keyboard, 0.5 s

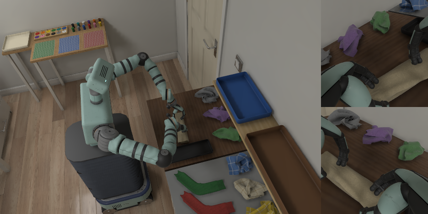R -6 1448 1005, -28 91 30, 96 25 14, 36, tips 13 15 105, 18 63 105, 4 64 106. L -9 1453 1109, -17 91 -37, -96 -24 -14, 37, tips 13 -15 104, 17 -64 105, 3 -64 105. Base. Camera 2262, -7 76 64, 100 9 0

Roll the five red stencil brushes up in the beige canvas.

R> a4 f4 s1 L> a14 r1 s2
